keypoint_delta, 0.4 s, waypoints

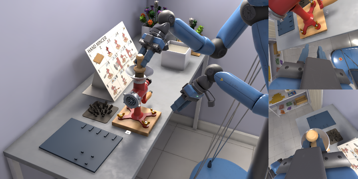R 36 601 1107, -49 64 -59, -77 0 64, 23. L 199 794 1052, -62 79 -3, 64 52 57, 32. Base. Camera 901, 1 55 83, 100 -1 0

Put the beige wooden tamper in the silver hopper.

R501534500483500514517500486 L500500500 B500500500
